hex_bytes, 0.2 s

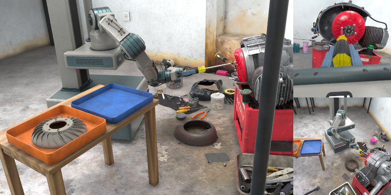R 220 585 1585, 98 -18 -12, -16 -23 -96, 31. Base. Camera 952, -2 42 91, 100 6 0

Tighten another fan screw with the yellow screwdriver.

7FA7F87FE7FB81E942CEF800800800
